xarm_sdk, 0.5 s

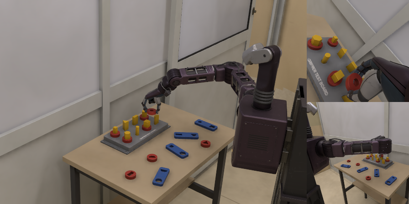R 516 -372 106, -2 0 -100, 100 -8 -2, 38, tips 13 14 104, 20 64 105, 5 64 105, -8 34 49, -18 34 44. Base. Camera 111 1399 1051, 20 -87 -44, -97 -24 5
arm.set_servo_cartesian([515.8, -372.4, 106.2, -179.1, 0.3, 85.5])
arm.set_gripper_position(401)
arm.move_thumb(12.6, 13.5, 104.5)
arm.move_index(19.9, 63.9, 105.5)
arm.move_middle(5.2, 64.4, 105.3)
arm.move_ring(-8.0, 34.0, 49.4)
arm.move_little(-17.8, 33.9, 44.3)
base.move(0.0, 0.0, 0.0)

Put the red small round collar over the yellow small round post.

arm.set_servo_cartesian([554.8, -272.4, 95.3, -179.3, 0.0, 106.7])
arm.set_gripper_position(244)
arm.move_thumb(13.5, 29.0, 101.6)
arm.move_index(18.9, 56.3, 104.3)
arm.move_middle(5.1, 55.8, 103.3)
arm.move_ring(-8.0, 34.9, 47.4)
arm.move_little(-17.8, 34.9, 43.3)
